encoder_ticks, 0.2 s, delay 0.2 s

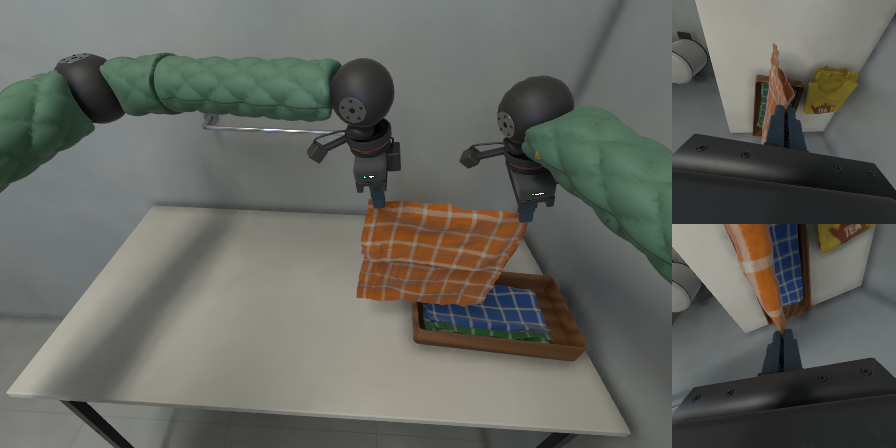R joints 95 56 -84 102 -108 97 -66, 841 -391 385, 29 -25 -93, 91 36 19, 3. L joints 96 17 -85 101 83 -87 14, 747 -151 387, 24 -12 -96, 92 35 18, 3. Torso joints 709. Base. Camera 264 -315 745, 68 36 -64, 48 -88 2
3124,2684,1088,3210,815,3149,1299,3,3143,2245,1084,3193,2998,1058,2204,3,709,0,0,2048

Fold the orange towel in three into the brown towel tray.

3132,2703,1073,3129,811,3120,1203,5,3141,2154,1080,3073,3003,1071,2183,6,710,0,0,2048
